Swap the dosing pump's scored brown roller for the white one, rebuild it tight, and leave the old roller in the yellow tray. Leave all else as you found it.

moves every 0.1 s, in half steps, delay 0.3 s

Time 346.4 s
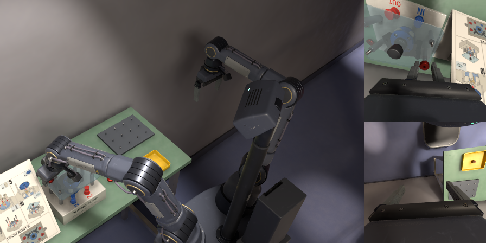C545 R563810602500600500427500432110e626757556 L425838499472595513457500410032e507760453

L501498497500388500500
L502498499500386500500
L502498499500384500500
L501500497500382500500
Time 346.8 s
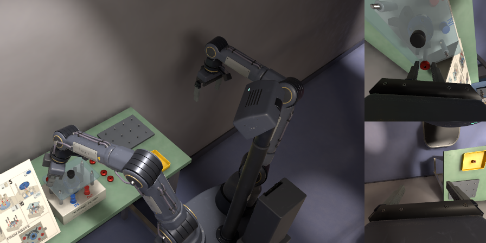C545 R563810602500600500427500432110e626757556 L425838499471595489535500406032e504761462

L501500497500386500500
L502498499500386500500
L502498499500386500500
L502500499500398500468
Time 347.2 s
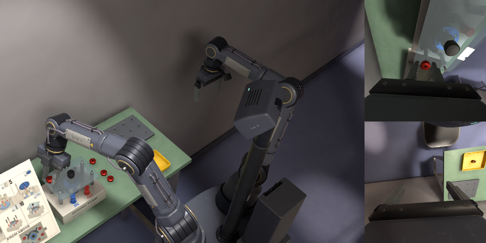C545 R563810602500600500427500432110e627757556 L425838499487595472591500458032e499764473

L502500499500440500500
hold
hold
hold
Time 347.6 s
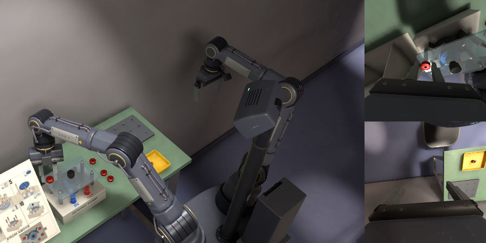C545 R563810602500600500427500432110e627757556 L425838499512595471593499536032e490772485

L499498498
L499498498499510503500
L499498498501552502500
L499498498500596500500
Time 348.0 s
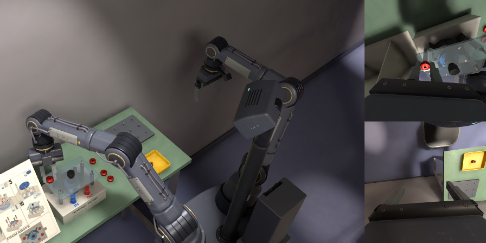C545 R563810602500600500427500432110e627757556 L426838499512595471593499537025e490772485

L499498498500616500500
L499500498500618500500
L499500498502614499500
L499500498502616499500
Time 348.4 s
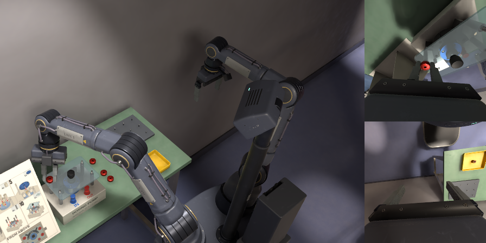C545 R563810602500600500427500432110e627757556 L425838499493595469597500477025e496766479

L499500498500616500500
L499500498500614500500
L499500498502610499500
L499500498502606499500
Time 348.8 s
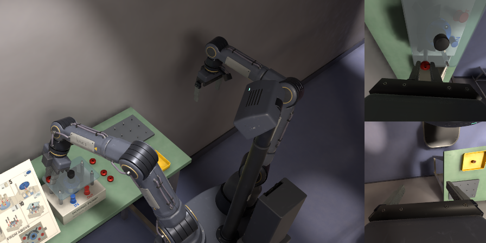C545 R563810602500600500427500432110e626757556 L425838499473595486545499411025e504761464

L499498498501602502500
L499498498501600502500e495506466
L499498498501574502500
L499498498501534502500
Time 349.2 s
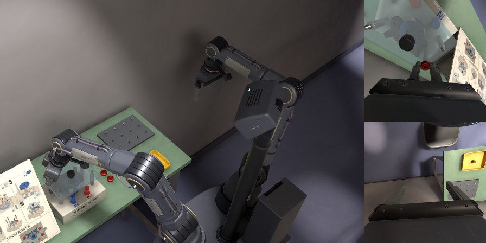C545 R563810602500600500427500432110e626757556 L425838499471595510466500406025e507760455

hold
L499498498500500500500
hold
L499498498500498500510
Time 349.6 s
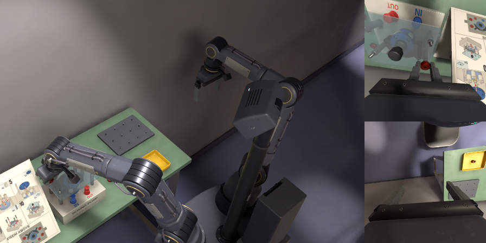C545 R563810602500600500427500432110e626757556 L425838499476595520436500423025e506761452

L499498498500498500508
hold
hold
hold
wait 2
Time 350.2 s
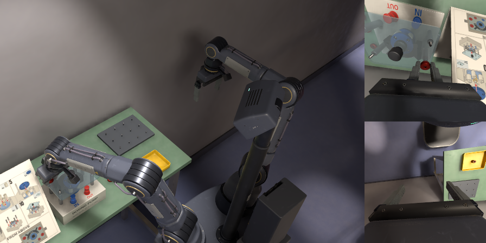C545 R563810602500600500427500432110e626757556 L425838499476595520436500423033e506761452

L504498499500472500500
L502500499500432500500e509494520
L502500499500408500500
L503498501500400500500
L501498497500392500500
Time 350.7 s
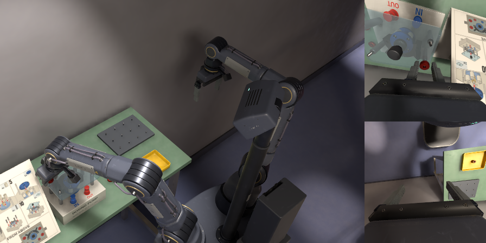C545 R563810602500600500427500432110e626757556 L425838499474595515450500413033e507760453

L501498497500386500500
L501498497500384500500e475510568
L502498499500386500500
L503498501500386500500
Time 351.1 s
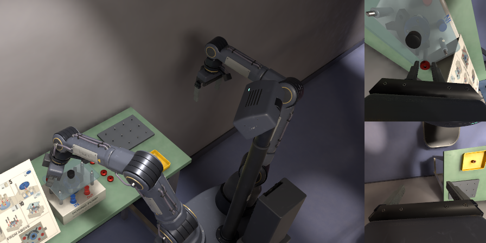C545 R563810602500600500427500432110e626757556 L425838499470595492525500403033e504761462

L502500499500384500500
L501500497500382500500
L501500497500384500500
L502498499500394500468
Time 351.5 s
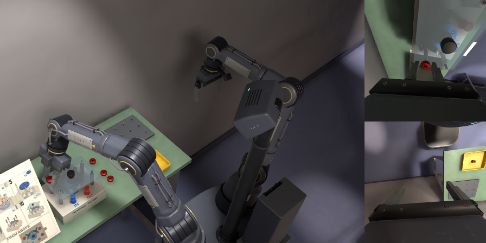C545 R563810602500600500427500432110e627757556 L425837499487595472590500457033e497765477

L502498499500438500500
L501500497500482500500
hold
L499500498
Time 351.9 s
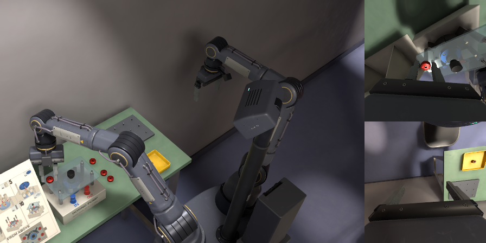C545 R563810602500600500427500432110e627757556 L425838499511595471594500535033e490772485

hold
L499500498498512501500
L499500498501554502500
L499500498501596502500
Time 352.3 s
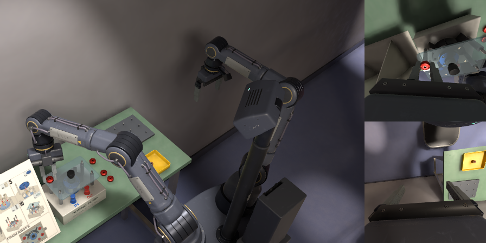C545 R563810602500600500427500432110e627757556 L426838499512595472593499537025e490772486

L499500496501612502500
L499500498500614500500
L499500498500618500500
L499500498500618500500
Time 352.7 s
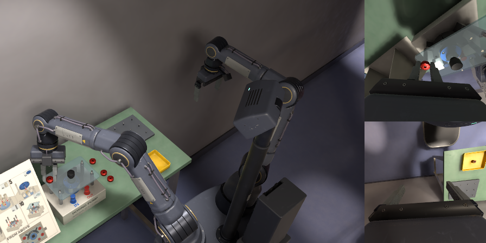C545 R563810602500600500427500432110e627757556 L426838499497595469599500490025e497766480

L499500498502616499500
L499500498502614499500
L499500498500612500500
L499500498500604500500
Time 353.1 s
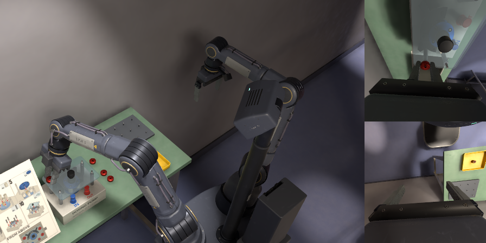C545 R563810602500600500427500432110e626757556 L425838499474595483555500417025e504761465

L499500498500604500500
L499500498501600502500e495506466
L499498498501572502500
L499498498501532502500
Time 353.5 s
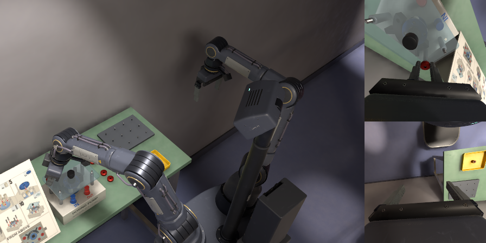C545 R563810602500600500427500432110e626757556 L425838499471595508475500403025e507760455

hold
hold
L499498498500498500510
L499498498500498500507
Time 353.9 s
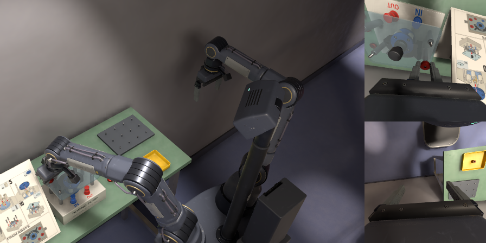C545 R563810602500600500427500432110e626757556 L425838499476595520436500423025e506761452

hold
hold
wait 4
L502500499500490500500
L502500499500452500500
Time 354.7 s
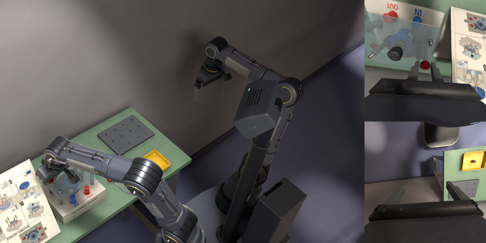C545 R563810602500600500427500432110e626757556 L425838499476595520437500423032e506761452

L504498499500416500500e505494521
L504498499500400500500
L502498499500396500500
L501500497500392500500
